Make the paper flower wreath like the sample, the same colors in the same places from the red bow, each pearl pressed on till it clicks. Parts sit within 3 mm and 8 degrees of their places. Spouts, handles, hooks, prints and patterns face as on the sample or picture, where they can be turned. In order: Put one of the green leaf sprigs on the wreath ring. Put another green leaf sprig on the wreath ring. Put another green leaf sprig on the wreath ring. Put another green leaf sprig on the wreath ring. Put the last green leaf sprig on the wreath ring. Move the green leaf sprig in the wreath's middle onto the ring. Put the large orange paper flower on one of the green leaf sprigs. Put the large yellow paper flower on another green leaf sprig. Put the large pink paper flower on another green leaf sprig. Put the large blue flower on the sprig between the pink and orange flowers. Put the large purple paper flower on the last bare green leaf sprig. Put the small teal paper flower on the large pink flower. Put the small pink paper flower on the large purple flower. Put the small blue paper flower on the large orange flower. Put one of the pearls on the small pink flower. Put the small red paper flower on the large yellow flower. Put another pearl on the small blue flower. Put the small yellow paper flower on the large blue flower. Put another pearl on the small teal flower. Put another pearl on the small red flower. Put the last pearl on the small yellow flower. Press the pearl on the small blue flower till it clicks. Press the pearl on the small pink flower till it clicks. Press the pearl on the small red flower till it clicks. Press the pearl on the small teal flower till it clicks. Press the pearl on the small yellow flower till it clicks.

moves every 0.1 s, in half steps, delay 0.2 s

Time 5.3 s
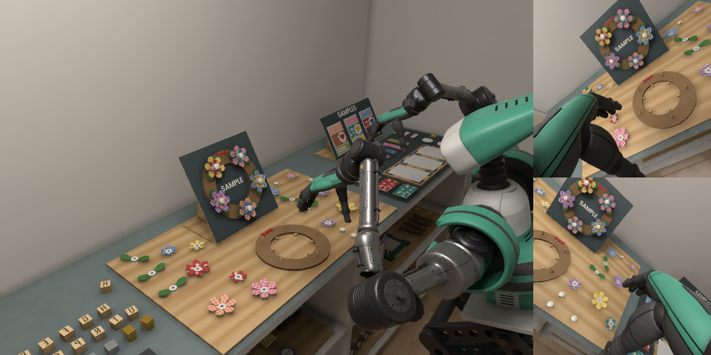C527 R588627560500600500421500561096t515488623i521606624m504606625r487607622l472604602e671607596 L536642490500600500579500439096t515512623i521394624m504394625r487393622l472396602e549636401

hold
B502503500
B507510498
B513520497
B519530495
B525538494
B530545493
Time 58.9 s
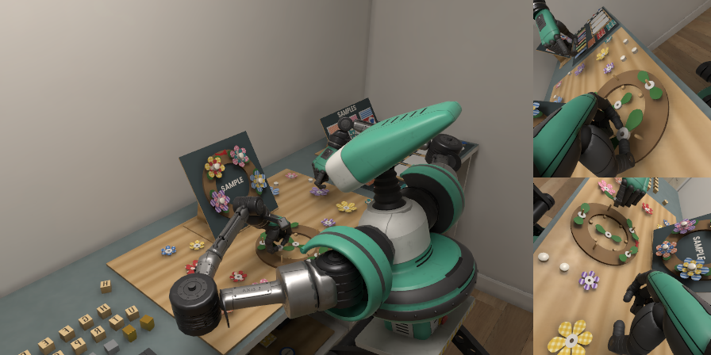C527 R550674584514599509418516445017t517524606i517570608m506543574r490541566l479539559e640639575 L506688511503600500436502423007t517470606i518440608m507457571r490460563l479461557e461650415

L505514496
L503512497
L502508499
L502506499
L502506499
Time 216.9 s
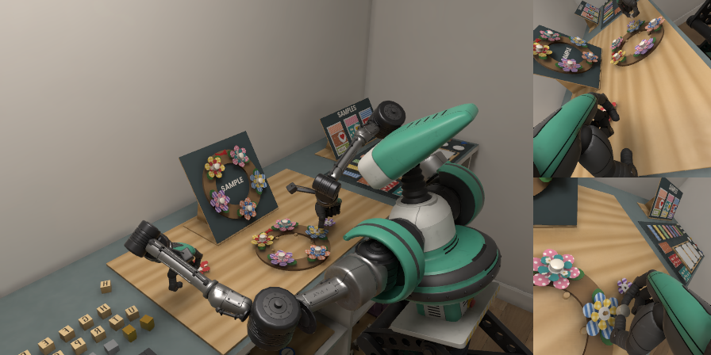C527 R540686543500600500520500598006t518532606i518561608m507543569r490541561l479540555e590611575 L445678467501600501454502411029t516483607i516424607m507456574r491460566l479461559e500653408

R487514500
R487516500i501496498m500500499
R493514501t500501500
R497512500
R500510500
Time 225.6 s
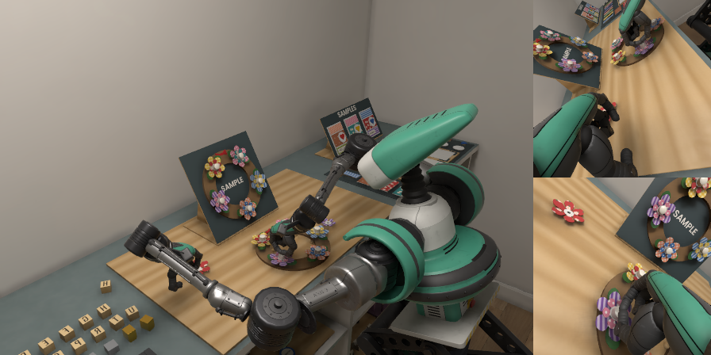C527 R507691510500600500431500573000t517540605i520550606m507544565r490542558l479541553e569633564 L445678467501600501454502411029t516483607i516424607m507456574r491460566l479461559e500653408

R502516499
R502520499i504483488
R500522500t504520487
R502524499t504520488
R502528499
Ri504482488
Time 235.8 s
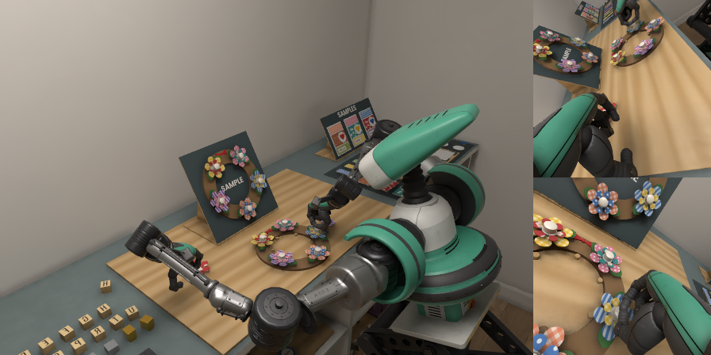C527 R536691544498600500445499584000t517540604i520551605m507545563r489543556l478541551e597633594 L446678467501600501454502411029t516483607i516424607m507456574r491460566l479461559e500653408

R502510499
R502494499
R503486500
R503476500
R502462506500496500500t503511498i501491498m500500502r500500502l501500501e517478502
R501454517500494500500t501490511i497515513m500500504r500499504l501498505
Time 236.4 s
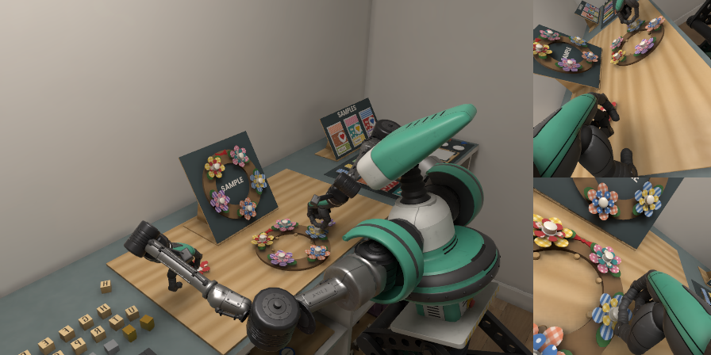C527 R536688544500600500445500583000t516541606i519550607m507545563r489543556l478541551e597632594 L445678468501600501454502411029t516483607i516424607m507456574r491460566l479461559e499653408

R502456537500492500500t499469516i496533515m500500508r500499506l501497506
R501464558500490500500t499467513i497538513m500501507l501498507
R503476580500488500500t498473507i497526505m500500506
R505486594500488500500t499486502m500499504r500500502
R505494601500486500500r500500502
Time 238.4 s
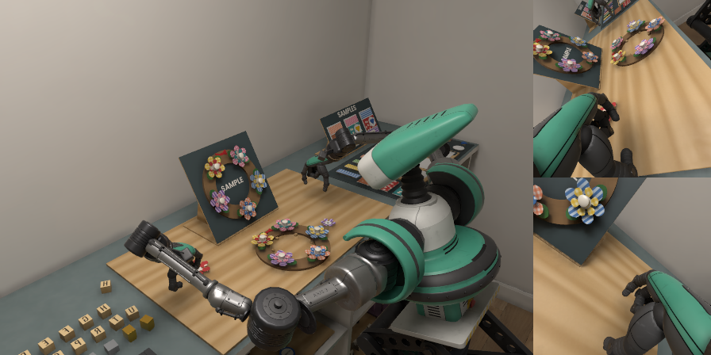C527 R538678594501600500425500567047t515504623i515589624m507544574r490540566l478539560e638641605 L445678467501600501454502411029t516483607i516424607m507456574r491460566l479461559e500653408

hold
hold
hold
hold
hold
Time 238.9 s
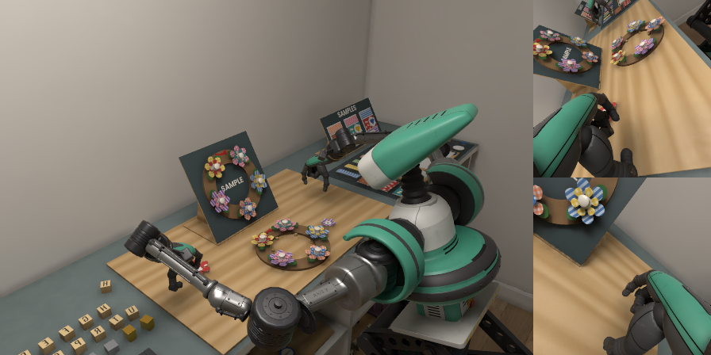C527 R538678594501600500425500567047t515504623i515589624m507544574r490540566l478539560e638641605 L445678467501600501454502411029t516483607i516424607m507456574r491460566l479461559e500653408

done
